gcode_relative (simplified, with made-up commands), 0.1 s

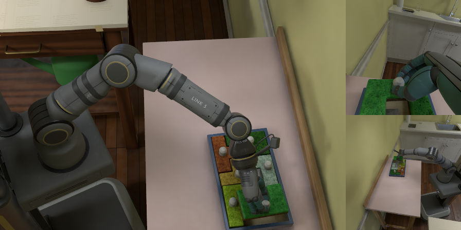R 466 -423 106, 39 -40 -83, -69 -72 2, 15, tips 12 25 104, 18 53 105, 3 53 105. Base. Camera 64 -725 1215, 24 49 -84, 89 -45 -1

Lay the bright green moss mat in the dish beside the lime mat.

G91 G1 X0.7 Y-1.1 Z-7.2 A0.0 B0.0 C0.0 S0.9
